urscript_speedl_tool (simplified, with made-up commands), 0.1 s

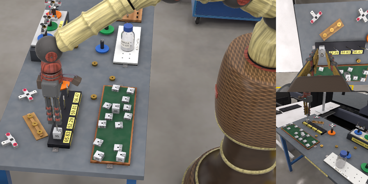R -233 1110 1118, 0 100 0, 6 0 100, 27. Camera 1231, 3 66 75, 100 -4 0

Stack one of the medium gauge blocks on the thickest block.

speedl(in_tool([-0.009, -0.003, 0.014, 0.00, 0.00, 0.00]), a=5)
rq_move(220)
